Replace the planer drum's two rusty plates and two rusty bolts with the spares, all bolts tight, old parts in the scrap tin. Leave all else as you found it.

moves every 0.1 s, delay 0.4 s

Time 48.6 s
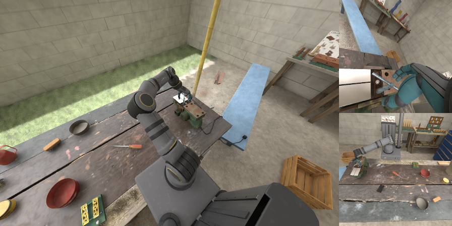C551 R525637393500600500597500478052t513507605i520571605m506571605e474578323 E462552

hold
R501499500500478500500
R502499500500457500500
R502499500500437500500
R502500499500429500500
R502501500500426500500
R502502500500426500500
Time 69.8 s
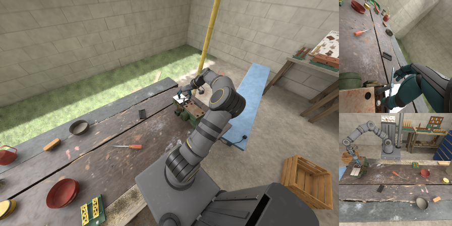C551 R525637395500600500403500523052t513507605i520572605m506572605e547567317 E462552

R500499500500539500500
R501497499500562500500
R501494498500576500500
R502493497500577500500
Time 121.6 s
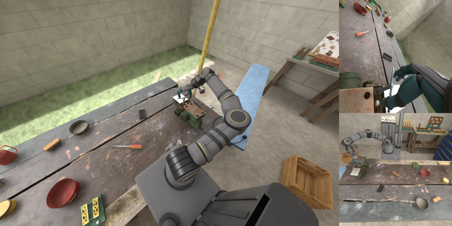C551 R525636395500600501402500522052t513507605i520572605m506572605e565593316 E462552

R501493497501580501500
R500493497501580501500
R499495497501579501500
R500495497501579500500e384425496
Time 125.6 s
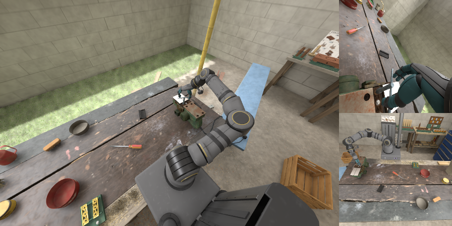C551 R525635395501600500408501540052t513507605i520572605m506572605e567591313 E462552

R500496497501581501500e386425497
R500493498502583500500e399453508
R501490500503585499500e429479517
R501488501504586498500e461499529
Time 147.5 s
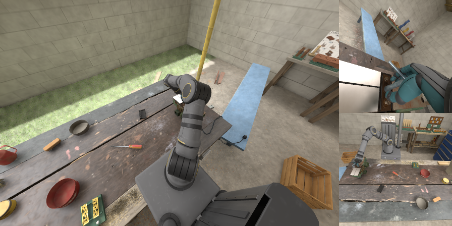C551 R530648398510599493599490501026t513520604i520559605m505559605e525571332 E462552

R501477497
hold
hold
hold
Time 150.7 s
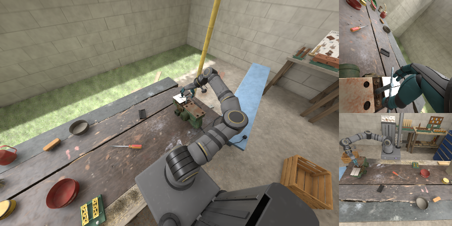C551 R530637399500600501406500533052t513507604i520572605m505572605e565596317 E462552

R498495496501582501500
R499495497502583501500e399427506
R500492498503584500500e414456516
R501490500504586499500e440483527
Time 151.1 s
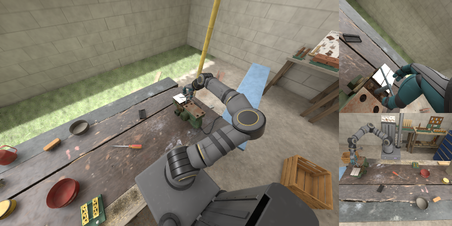C551 R531635399502600499457502590052t513507604i520572605m505572605e565579304 E462552

R501491501504586498500e463504538
R499494501503586497500e477520550
R498497500501586497500e483532558
R496499499500586497500
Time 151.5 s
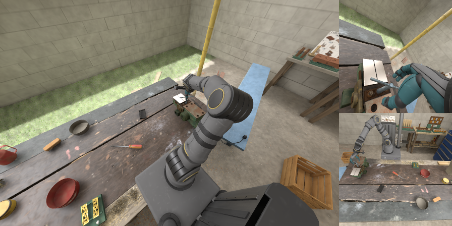C551 R530635398499600496540504592052t513507604i520572605m505572605e539554304 E462552

R495502499499586498500
R494504499498583499500
R495510498498563499500e487548544
R496514498498536499500
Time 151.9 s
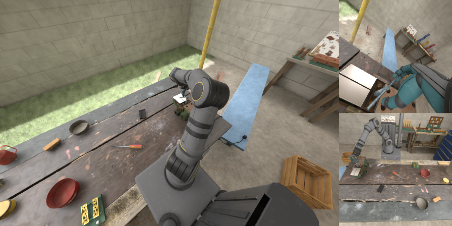C551 R531633398498600501596502526052t513507604i520572605m505572605e530557316 E462552

R498513498498495499500
R500508499499460499500
R501503499500435499500e513458461
R502500499500422500500
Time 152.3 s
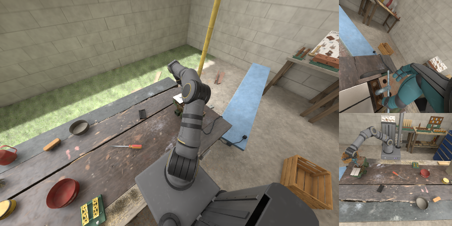C551 R530634398499600501586501449052t513507604i520572605m505572605e524571332 E462552

R502500499500417500500
R501499499499415499500e515460442
R501500499500414499500
R500500500500415499500
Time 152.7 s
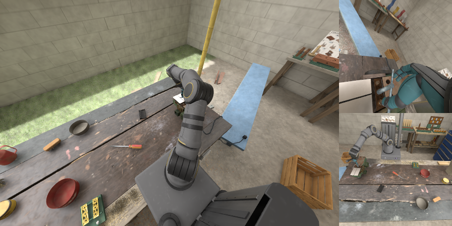C551 R530637398500600501598500482052t513507604i520572605m505572605e526569330 E462552

R500501500500416500500e533493460
R500501501500419500500
R501499503501420500500e586544477
R502495505503421501500
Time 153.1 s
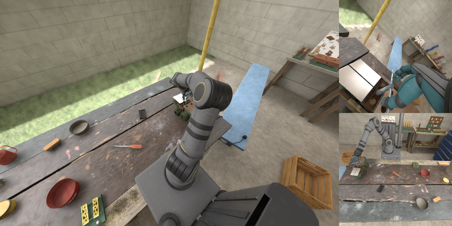C551 R531637398499600499577501564052t513507604i520572605m505572605e531556314 E462552

R503492506504420502500
R503492506503418503500
R502495504502416503500
R500499503500415503500e506578552
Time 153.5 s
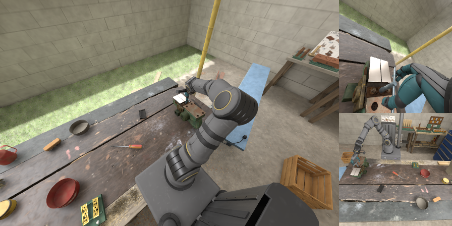C551 R530639398501600496502504600052t513507604i520572605m505572605e544557304 E462552

R498502501500429503500
R498503499499453503500
hold
hold
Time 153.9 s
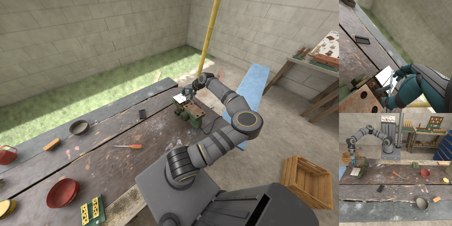C551 R530637400503600500427502568052t513507604i520572605m505572605e567584306 E462552

hold
R499500500500499500500
hold
hold
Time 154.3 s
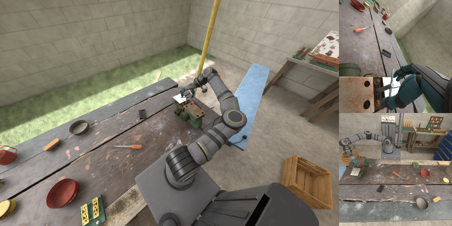C551 R530637399500600500403500523052t513507604i520572605m505572605e565597318 E462552

R499499501500504500500
R500499501500525500500
R501498500500549500500
R502495499500569500500e512453448
R501493497500579501500e494430449
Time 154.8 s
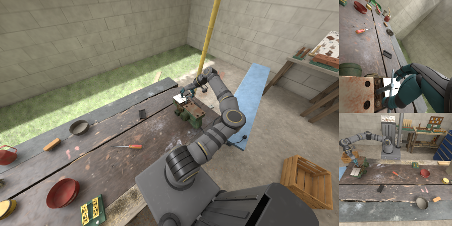C551 R530637399500600500402500522052t513507604i520572605m505572605e564597319 E462552

R500492497501582501500e467411460
R498493496501582501500
R498495496501582501500
R499494496502583501500e399426505
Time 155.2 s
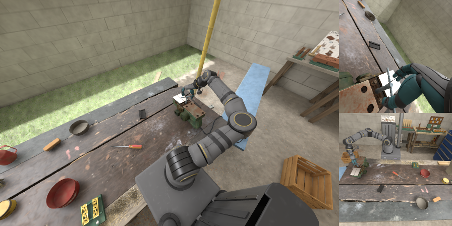C551 R531636400502600500423502564052t513507604i520572605m505572605e568591311 E462552

R500492498503584500500e414456516
R501490500504585499500e440483526
R500491501504586498500e463504538
R499494501503586497500e477519549
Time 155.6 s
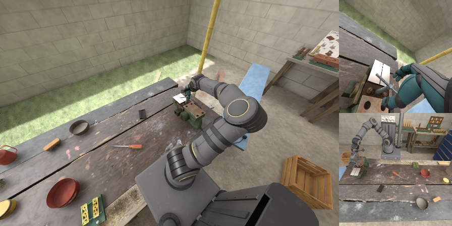C551 R530636398501600496498504600052t513507604i520572605m505572605e554564302 E462552

R497497500501586497500e482532558
R496499499500586497500
R495502499499586498500
R495504499498583499500e482556557
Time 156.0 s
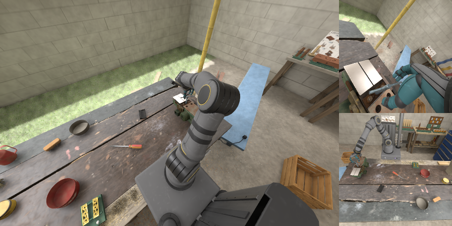C551 R531634398498600499576503565052t513507604i520572605m505572605e533554308 E462552

R495510498498563499500
R496514498498536499500
R498513498498496499500
R501508499499460499500e509475479
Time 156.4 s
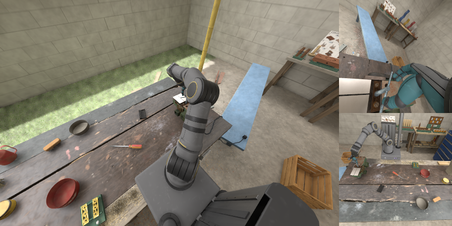C551 R531633398499600502598502482052t513507604i520572605m505572605e527563325 E462552

R502504499500435499500e514458461
R502501499500422500500e517452449
R501500499500417499500
R501499499499415499500
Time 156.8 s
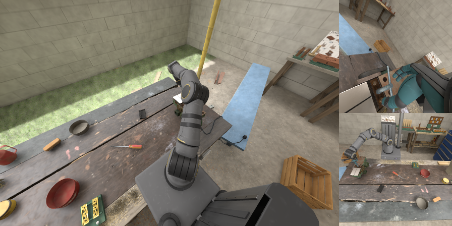C551 R530637398500600500586500450052t513507604i520572605m505572605e524574334 E462552

R500499499500414499500e514468444
R500500499499415499500
R500501500500416500500e535494459
R500501501500419500500
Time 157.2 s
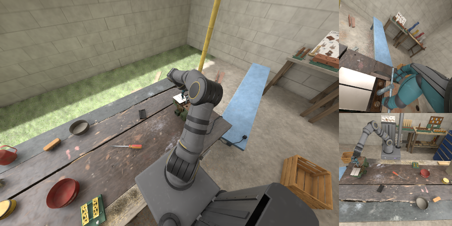C551 R531637398499600501597500525052t513507604i520572605m505572605e529562322 E462552

R501499503501420501500e586544477
R502495505503421501500
R503492506503420502500
R503492506503418503500
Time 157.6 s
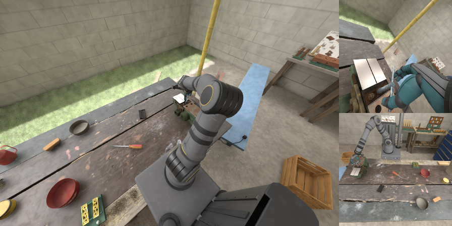C551 R530638398500600497542502591052t513507604i520572605m505572605e534554307 E462552

R502496504502416503500e536596535
R500499503501415503500e506578552
R499502500500429503500
R498502499499453503500
